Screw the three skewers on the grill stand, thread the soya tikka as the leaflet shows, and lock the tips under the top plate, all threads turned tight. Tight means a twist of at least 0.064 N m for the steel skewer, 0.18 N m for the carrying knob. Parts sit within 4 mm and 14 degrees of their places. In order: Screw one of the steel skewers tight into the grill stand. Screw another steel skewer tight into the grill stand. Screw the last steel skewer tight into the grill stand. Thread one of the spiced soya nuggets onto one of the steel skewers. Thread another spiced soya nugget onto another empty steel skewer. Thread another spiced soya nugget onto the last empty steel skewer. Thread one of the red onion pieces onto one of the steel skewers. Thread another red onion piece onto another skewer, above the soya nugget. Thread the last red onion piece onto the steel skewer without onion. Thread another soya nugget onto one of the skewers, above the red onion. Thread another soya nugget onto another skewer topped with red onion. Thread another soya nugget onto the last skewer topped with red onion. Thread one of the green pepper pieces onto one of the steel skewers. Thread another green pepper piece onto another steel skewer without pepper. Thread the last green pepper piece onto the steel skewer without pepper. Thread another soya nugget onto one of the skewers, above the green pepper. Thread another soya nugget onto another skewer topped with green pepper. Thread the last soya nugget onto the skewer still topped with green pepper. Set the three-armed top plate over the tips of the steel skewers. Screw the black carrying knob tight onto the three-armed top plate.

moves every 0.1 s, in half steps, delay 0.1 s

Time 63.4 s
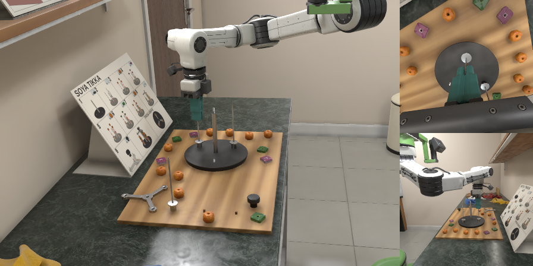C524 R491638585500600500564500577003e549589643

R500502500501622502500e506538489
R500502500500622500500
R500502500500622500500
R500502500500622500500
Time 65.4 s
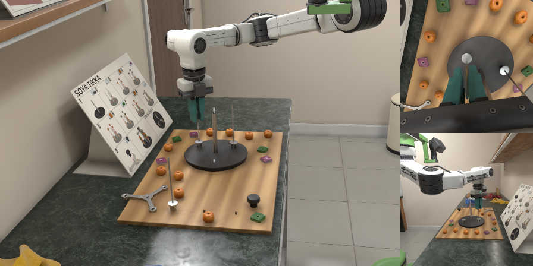C524 R491639585500600500582500558013e548585644

R500498500498388501500
R501500502500386500500e497482504
R502500499500386500500
R500498500500388500500
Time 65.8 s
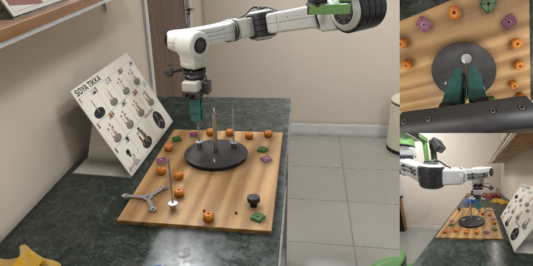C524 R491639585500600500513500599013e547580646

R500498500500388500500
R500500500500388500500
R502500499500386500500e499486503
R500500500500386500500
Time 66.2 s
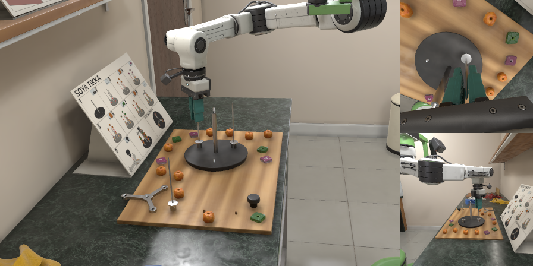C524 R491639585500600500436500577013e547576646

R500498500500388500500
R500500500500388500500
R500500500500388500500e497492499
R500498500499388498500
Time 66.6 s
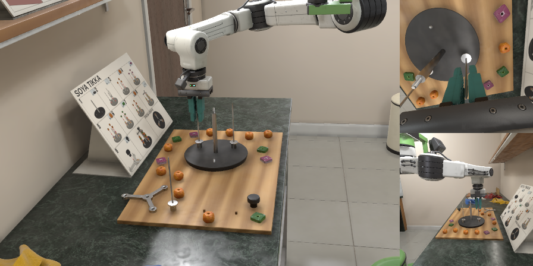C524 R491639585500600500400500506013e546573646

R500498500499386498500
R500500500500386500500
R502500499500392500487
R502498499500410500500
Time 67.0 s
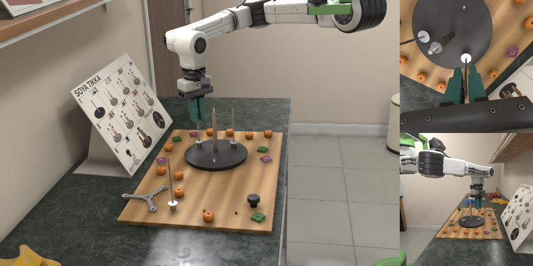C524 R491639585500600500427500432013e546570646

R500498500500434500500
R500500500500464500500
hold
hold
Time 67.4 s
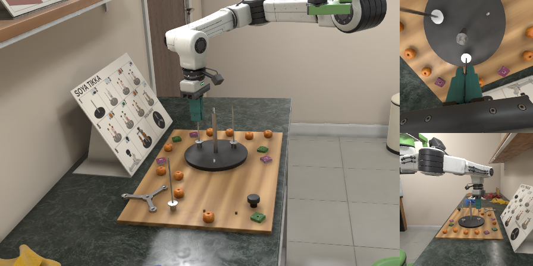C524 R491638585500600500451500413004e545569646

hold
R500500500500500500500
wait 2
R500500500500528500500e503510501
R500500500500558500500
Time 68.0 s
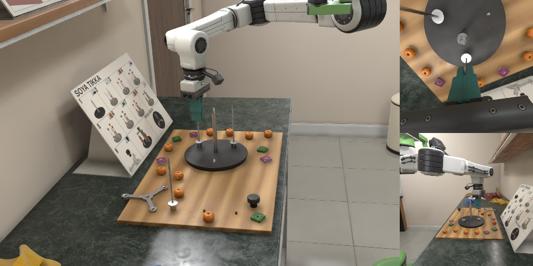C524 R491638585500600500445500416003e546570646

R500500500500584500500
R500500500500602500500
R500500500500612500500
R500500500500612500500e501518497
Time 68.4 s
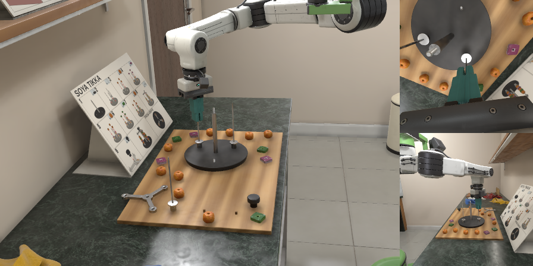C524 R491639585500600500404500471003e546571646

R500500500500612500500
R500500500500614500500
R500500500500614500500
R499500498500612500500
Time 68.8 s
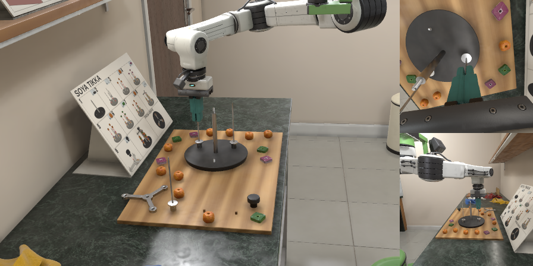C524 R491639585500600500409500541003e546574646

R499500498500612500500e504522498
R500500500500612500500
R500500500500614500500
R500500500500614500500
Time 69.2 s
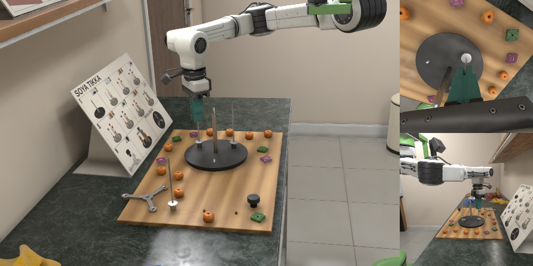C524 R491639585500600500478500598004e547579646

R499500498500612500500
R498500501500612500500e505528496
R498500501500614500500
R498500501500614500500
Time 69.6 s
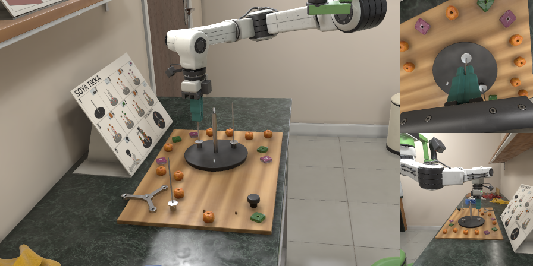C524 R491639585500600500548500588004e548582645

R500500500500612500500
R500500500500612500500
R500500500500614500500
R500500500500614500500e505530491
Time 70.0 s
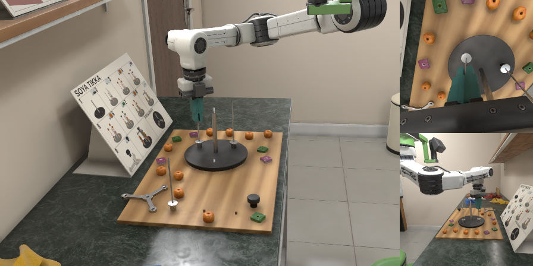C524 R491639585500600500599500515004e549588644

R500500500500612500500
R500500500500608500500
R500500500500590500500
R500500500500566500510e503524492
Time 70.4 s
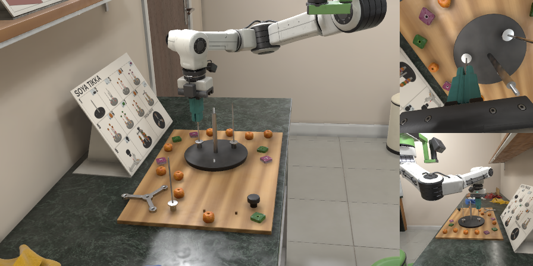C524 R491639585500600500582500443004e549593642

R500500500500536500509
hold
hold
R500500500500494500500
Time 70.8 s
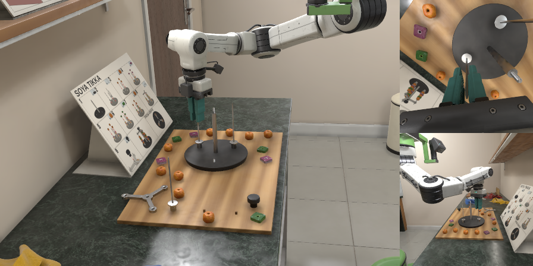C524 R491639585500600500572500430014e550596641

R500500500500472500500
R500500500500446500500
R500498500500418500500
R500498500500398500500
